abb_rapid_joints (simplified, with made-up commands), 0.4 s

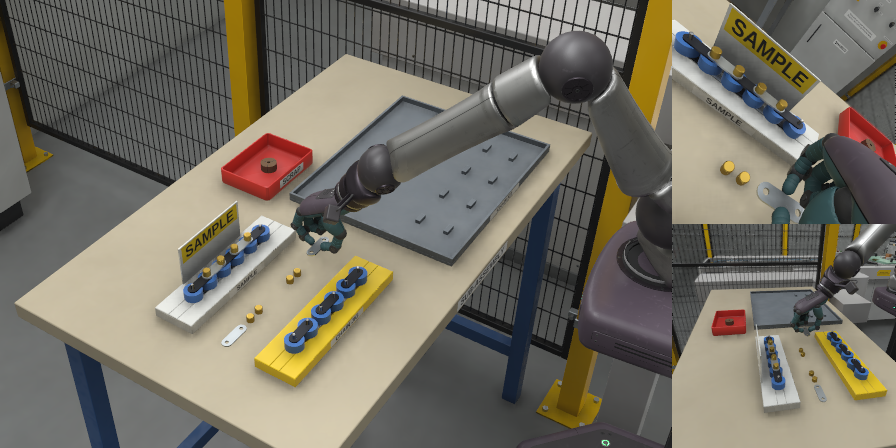R joints -36 37 -18 95 -24 18 51, 607 194 48, 0 0 -100, 100 -8 0, 5, tips 18 32 107, 18 60 108, 6 44 67, -9 40 59, -21 39 53. Torso joints 644. Camera -27 1287 1125, 37 -68 -63, -88 -48 0
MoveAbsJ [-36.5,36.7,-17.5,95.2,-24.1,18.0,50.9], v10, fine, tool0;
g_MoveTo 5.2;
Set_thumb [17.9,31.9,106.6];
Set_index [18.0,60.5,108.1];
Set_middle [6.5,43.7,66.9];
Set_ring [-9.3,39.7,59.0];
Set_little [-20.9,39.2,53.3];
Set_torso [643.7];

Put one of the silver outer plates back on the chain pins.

MoveAbsJ [-52.4,30.5,-25.2,102.9,-27.2,21.2,61.3], v200, fine, tool0;
g_MoveTo 0.0;
Set_thumb [18.3,38.2,103.0];
Set_index [19.1,53.7,105.0];
Set_middle [6.5,43.8,63.4];
Set_ring [-9.9,40.8,56.8];
Set_little [-21.0,40.6,51.6];
